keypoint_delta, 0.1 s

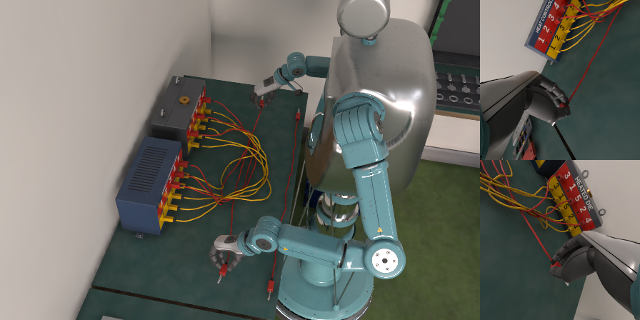R 119 1201 1403, -3 98 21, -99 -1 -11, 9, tips 16 36 124, 24 60 125, 6 60 125. L -7 1196 704, -10 98 -19, 88 -1 -48, 10, tips 16 -34 124, 24 -58 126, 6 -60 125. Base. Camera 2048, 2 73 68, 100 -3 0

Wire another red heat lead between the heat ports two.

R532477490484500500504500496t499511497i499494498m499493497 L537474503482500508503500504t500488496i499506497m500506497 B500500500
